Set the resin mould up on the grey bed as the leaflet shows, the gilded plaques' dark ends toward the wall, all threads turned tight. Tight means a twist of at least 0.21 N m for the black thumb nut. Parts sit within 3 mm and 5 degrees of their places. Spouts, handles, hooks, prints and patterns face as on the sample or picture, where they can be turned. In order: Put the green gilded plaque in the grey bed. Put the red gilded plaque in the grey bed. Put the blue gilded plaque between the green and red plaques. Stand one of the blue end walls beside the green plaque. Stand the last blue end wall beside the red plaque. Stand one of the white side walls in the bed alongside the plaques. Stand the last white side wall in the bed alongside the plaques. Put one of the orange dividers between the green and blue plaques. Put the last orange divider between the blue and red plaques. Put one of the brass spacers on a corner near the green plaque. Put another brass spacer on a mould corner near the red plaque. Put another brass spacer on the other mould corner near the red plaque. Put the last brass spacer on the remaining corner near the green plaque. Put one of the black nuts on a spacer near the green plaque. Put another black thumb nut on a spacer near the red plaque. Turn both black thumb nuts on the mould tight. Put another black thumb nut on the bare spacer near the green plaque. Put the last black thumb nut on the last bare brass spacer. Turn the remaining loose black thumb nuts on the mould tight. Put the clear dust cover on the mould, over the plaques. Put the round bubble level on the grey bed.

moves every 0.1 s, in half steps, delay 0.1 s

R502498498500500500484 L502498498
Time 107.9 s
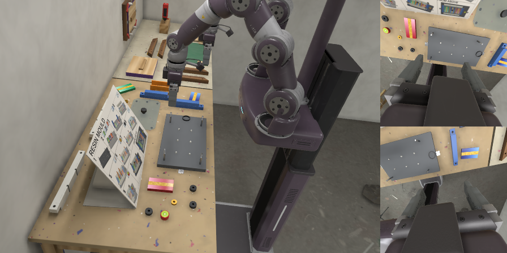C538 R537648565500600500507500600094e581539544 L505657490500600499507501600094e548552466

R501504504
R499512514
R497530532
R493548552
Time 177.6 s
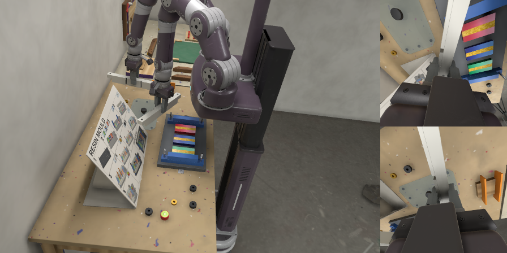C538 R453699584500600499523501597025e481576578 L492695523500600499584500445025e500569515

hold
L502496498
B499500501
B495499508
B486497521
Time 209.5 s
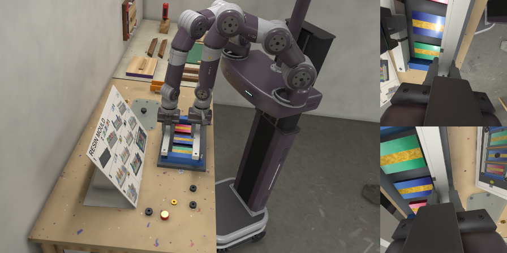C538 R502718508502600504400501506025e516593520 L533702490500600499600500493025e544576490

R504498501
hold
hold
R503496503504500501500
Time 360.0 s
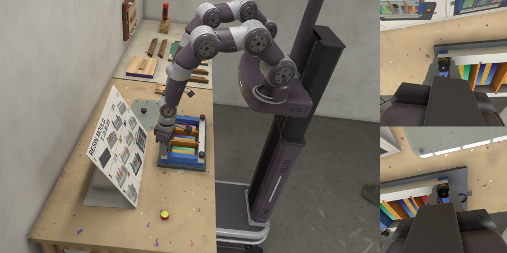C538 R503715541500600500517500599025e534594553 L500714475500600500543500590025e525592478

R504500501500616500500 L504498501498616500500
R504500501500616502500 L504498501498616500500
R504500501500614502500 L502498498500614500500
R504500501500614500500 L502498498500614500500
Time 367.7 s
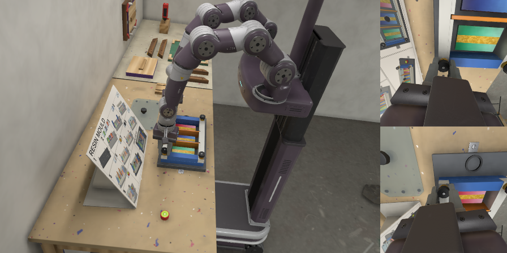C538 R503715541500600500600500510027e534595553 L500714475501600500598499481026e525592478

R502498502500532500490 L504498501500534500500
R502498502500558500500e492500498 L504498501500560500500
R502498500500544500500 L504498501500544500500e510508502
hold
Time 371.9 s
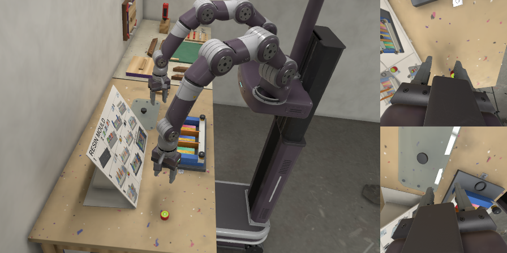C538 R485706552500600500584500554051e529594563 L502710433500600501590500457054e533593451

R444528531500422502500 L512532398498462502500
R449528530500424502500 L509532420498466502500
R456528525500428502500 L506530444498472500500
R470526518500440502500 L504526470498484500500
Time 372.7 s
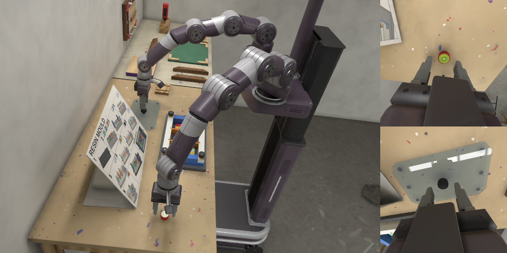C538 R468719560500600500507500600051e523617569 L505723407500600500600500492054e538611436

R504504501
hold
hold
R502506500 L503504505500498500500
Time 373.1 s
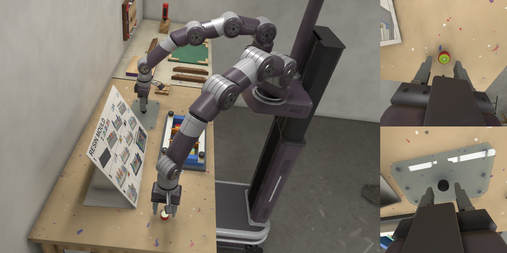C538 R468721560500600500506500600051e523619569 L504723407500600500600500492054e538611436

R502516500 L505510507500496500500
R502526500 L505518507
R500530500 L503522505
R502526500 L502520502
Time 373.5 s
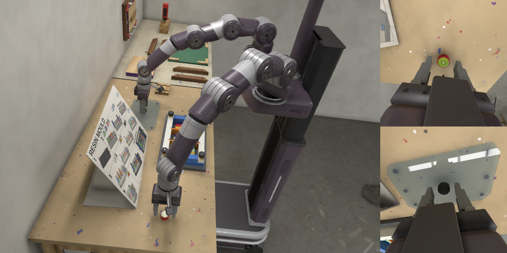C538 R468725560500600500506500600051e523623569 L505726408500600500600500494054e537613437

R502518502500500500460 L502514500500500502460
R502508502500500500460 L503506503500500500460
R503502503500500500460 L503500503500500500461
R504498501500500502490
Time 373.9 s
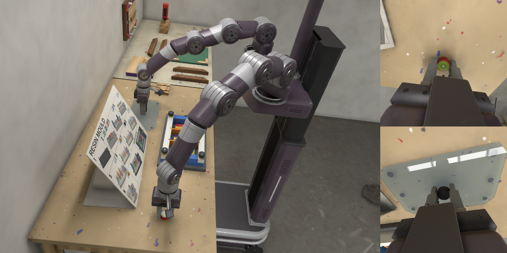C538 R468729560501600500506500600029e524630569 L505729408500600500600500494030e537617436

R503496503500500502490 L502496500
R502486502500500500490 L502488500
R504470501 L501476504
R512446501 L504470517
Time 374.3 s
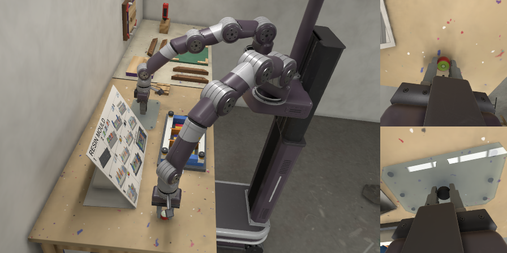C538 R468727560500600500506500600029e524628569 L505728408500600500600500494030e537616436

R524424501500502500500 L509470537
R544406495 L515474565
R566402486 L518478590
R582412471500496498500 L520480609
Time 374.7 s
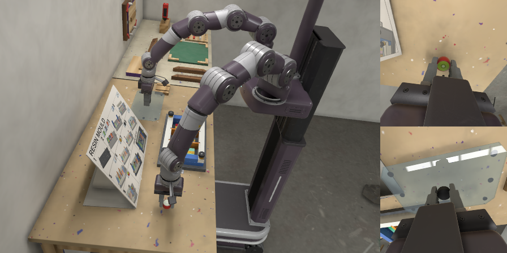C538 R475711559499600500507500600029e524607568 L507723419500600500600500494030e536607440

R588428451 L520482619
R588450433498496498500 L520486619
R587468418 L520488615
R583482407 L517492600
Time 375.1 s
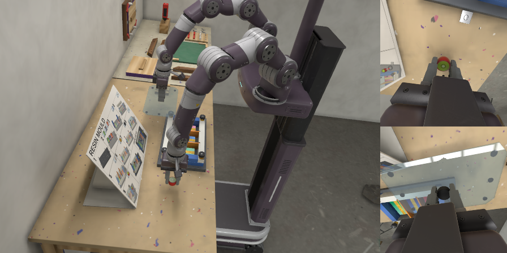C538 R493697547499600500504500600029e533585561 L511719444500600499600500494030e533597453

R578494402 L515494583
R573502399 L512496560
R571508399 L506496538
R564514401498502500500 L504498519
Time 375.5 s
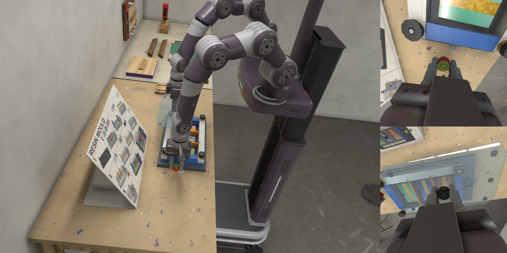C538 R509697525500600500504500600029e542580548 L513718459500600500600500494030e531594464

R558518410 L503498507
R545520432498502500500
R530522453
R515522477
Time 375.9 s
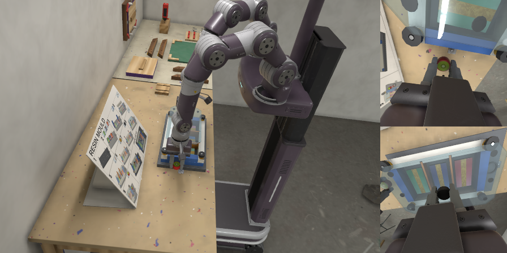C538 R520701508500600500506500600029e549584535 L514718460500600500600500494030e530593466

R505520495
R502512500
hold
hold
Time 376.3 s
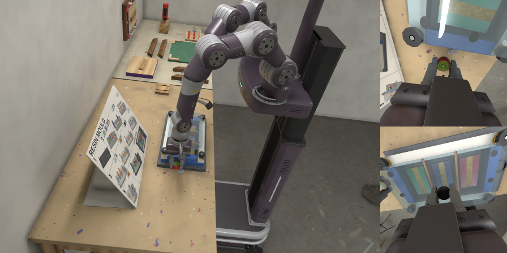C538 R521705506500600500506500600029e549588533 L513718460500600500600500494030e530593466

hold
R502498502500502500500
R501500504502502500500
R501504504
R502508502
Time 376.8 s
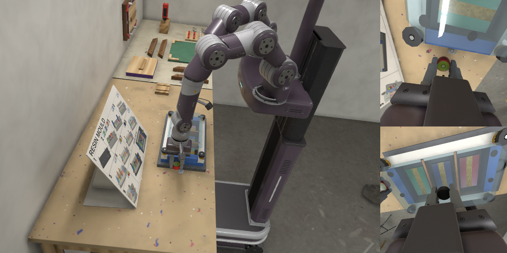C538 R521706507500600501507499600029e549588533 L513718460500600500600500494030e530593466

R502508502
R502508502
R502508502
R502508502
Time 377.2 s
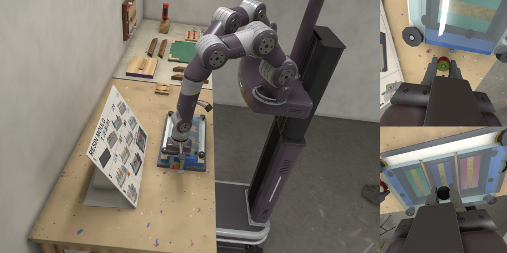C538 R521708507500600501506499600029e548590532 L513718460500600500600500494030e530593466

R502508502
R502510500
R502508500
R502508500
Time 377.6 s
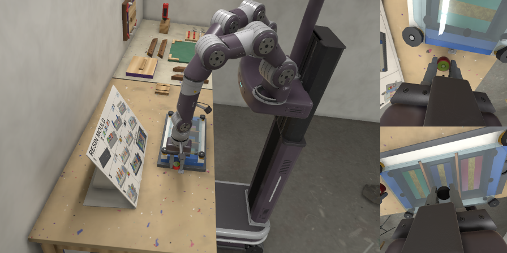C538 R521711507500600501506499600029e548593532 L513718460500600500600500494030e530593466

R503508503
R503508503
R502506502
R502504502
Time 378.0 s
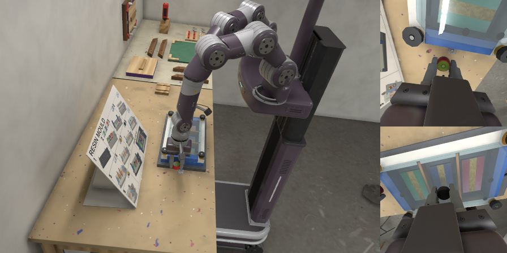C538 R521713507500600501506499600029e547595531 L513718460500600500600500494030e530593466

R502504502
R502506500
R502506500
hold
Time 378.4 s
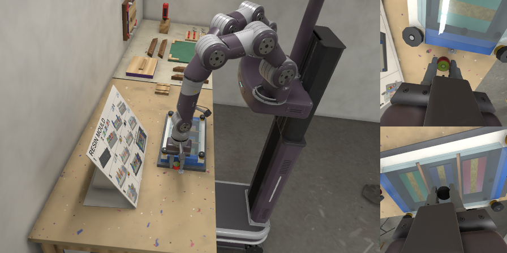C538 R521715507500600501506499600029e547596531 L513718460500600500600500494030e530593466

hold
R502498502
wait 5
R503498503500500500512
hold
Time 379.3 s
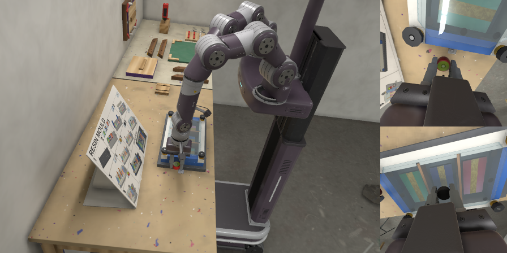C538 R521715507500600501506499600029e547597531 L513718460500600500600500494030e530593466

hold
hold
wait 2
R502492502 L503490505
R502478502 L504478509
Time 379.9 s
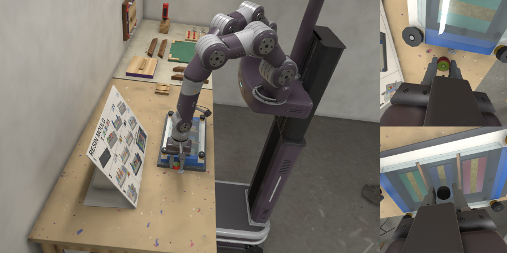C538 R521715507500600501506499600041e547596531 L513718460500600500600500494030e530593466

R503470507 L505462524
R503466515 L508446547
R500468537 L512440576
R494472564 L515444603
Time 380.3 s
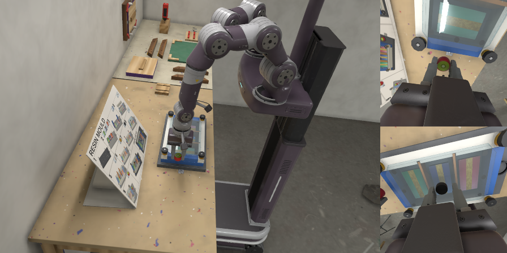C538 R521709509500600501506499600041e548591533 L515709467499600500600501494030e532586470

R490476594 L515456622
R487476616 L515468632
R487478626 L516478634
R488480630 L518484635
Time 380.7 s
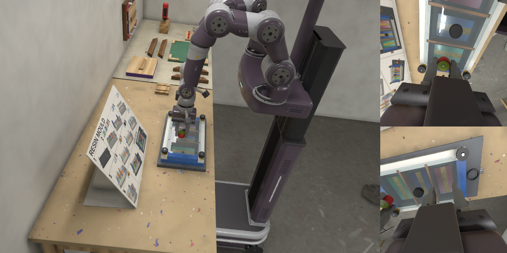C538 R518703530500600500506500600041e544583544 L517701493499600499600501494030e535576489

R488480630 L518492635
R488482630 L520498635
R486482630502500500540 L521506633
R485484628502500500540 L521512633
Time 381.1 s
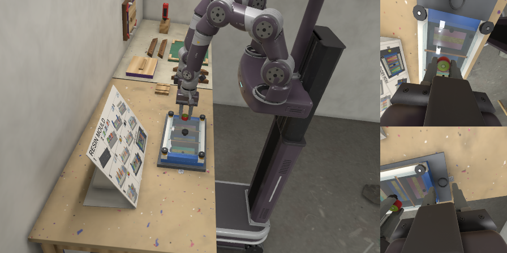C538 R515699558500600500506500600041e540577562 L521700521499600499600501494030e540576510

R487486618502500498540 L520526627
R490486604502500500513 L518542614502500498500
R491488582 L516558589
R495492554 L510572557
